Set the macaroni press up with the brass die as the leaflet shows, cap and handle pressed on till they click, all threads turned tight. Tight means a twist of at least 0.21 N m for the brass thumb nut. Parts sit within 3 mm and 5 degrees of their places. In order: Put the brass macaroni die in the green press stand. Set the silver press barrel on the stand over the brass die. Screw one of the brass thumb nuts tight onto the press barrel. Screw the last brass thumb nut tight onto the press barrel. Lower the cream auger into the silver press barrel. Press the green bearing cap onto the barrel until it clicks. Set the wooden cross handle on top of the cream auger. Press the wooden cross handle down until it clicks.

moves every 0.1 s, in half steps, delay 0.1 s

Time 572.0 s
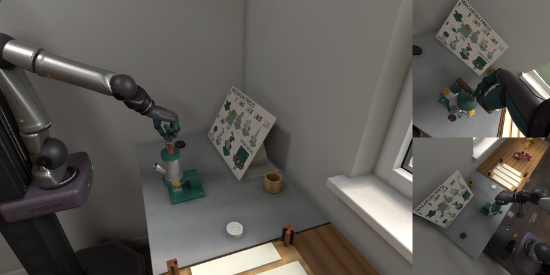C530 R460613446500600500591500542000t516544622i523552624m506552623r490540564l479539558e354531437

R498520500t499494502i501503501m500504502r500500502l500500502
R498520500r500500502l500499503
R498524500t500493503i501505502r500500502l500500502
R498528500i501506502r500500501l500500501
Rt500493503m501504502
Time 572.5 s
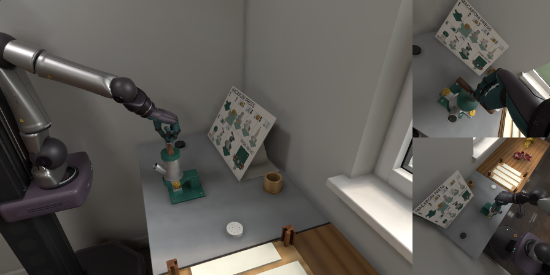C530 R460614446501600500591499542000t515543622i523552624m506553624r490540565l479539559e354531437

R498528500t500492503i501507503
Rt500490503i501507503m501505502
Rt500489504i501508503
Rt500488504i501509503
Rt500487504i502510503m501505502
Rt500485504i502510503
Rt500484503
Rt500483503i502510502m500503501
R497508497500500502500t500482503
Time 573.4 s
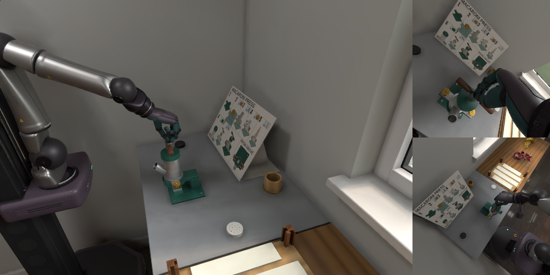C530 R460614446502600500591498542000t515543623i523554625m507557625r490540566l479539559e354531437

R497470495500500500500t500482504i502511503
R495438478t500469502i502524502m500516501
R493416455t500465498i499523498m499525499
R487414427t500476497i499524498m499526499
R486432406t499489498m500519499
